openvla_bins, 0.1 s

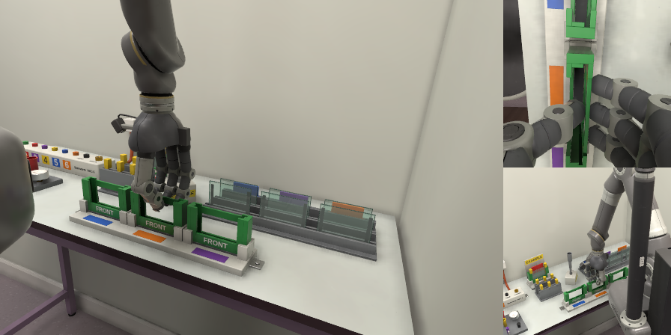R -181 61 591, -6 94 34, 37 -30 88, 1, tips 0 -14 176, 30 11 178, 0 11 178, -30 11 178. Camera 328, 7 -95 -30

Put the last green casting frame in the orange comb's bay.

128 128 128 128 128 128 12 128 127 128 128 129 128 128 129 128 128 129 128
